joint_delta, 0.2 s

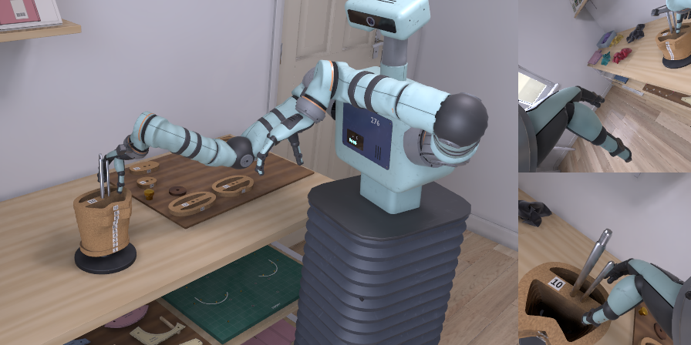R joints 58 12 7 69 16 -119 115, 662 -308 960, 25 7 -96, 27 -96 0, 67, tips 13 -1 105, 18 79 105, 3 78 105. L joints 117 69 -79 127 113 -99 116, 432 120 1155, 0 0 -100, -100 0 0, 81, tips 13 10 103, 18 -89 104, 3 -90 105. Torso joints 257. Base. Camera 1071 1061 1668, -48 -77 -42, -86 50 6

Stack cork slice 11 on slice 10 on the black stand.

R436482525640525412493501t500500500i500500500m500500500 L500500500501500500501500 B500500500
